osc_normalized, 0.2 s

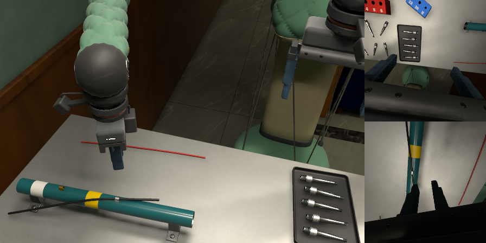R 990 -323 1010, -1 0 -100, -86 -52 1, 26. L 893 24 1192, 0 0 -100, 0 -100 0, 110. Camera 1381 -28 1515, -70 -28 -65, -37 93 1

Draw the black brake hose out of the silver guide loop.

[0.143, -0.048, -0.114, 0.011, -0.001, -0.150, 0.60, 0.000, 0.002, 0.000, 0.000, 0.000, 0.000, -1.00]
